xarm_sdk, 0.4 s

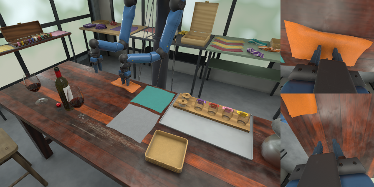R 516 -232 113, 1 -1 -100, 100 8 1, 36. L 426 -17 14, 0 0 -100, 3 -100 0, 40. Base. Camera 1246 762 724, -64 -49 -59, -60 80 -1
right.set_servo_cartesian([516.1, -231.7, 113.1, 179.5, 0.3, 94.6])
right.set_gripper_position(324)
left.set_servo_cartesian([425.6, -16.9, 13.6, 180.0, 0.1, 1.9])
left.set_gripper_position(359)
base.move(0.0, 0.0, 0.0)

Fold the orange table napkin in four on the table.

right.set_servo_cartesian([516.6, -231.8, 112.6, 179.6, 0.3, 94.6])
left.set_servo_cartesian([425.9, -17.0, 10.3, 180.0, 0.1, 1.9])
left.set_gripper_position(272)
base.move(0.0, -0.1, 0.0)
